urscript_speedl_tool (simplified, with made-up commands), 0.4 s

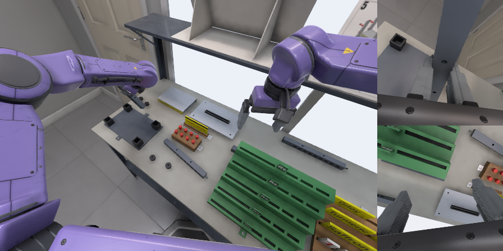R 206 345 275, 0 100 0, -99 0 10, 94. L -292 438 562, -66 63 41, 33 -25 91, 25. Base. Head 6 52. Camera 649, 0 78 62, 100 0 0

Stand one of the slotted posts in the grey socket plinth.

right: speedl(in_tool([0.000, 0.000, 0.000, 0.00, 0.00, 0.00]), a=5)
right: rq_move(0)
left: speedl(in_tool([0.067, 0.052, 0.112, -0.14, 0.38, 0.56]), a=5)
left: rq_move(255)
set_base([0.000, 0.000, 0.000])
set_head([0.00, 0.00])
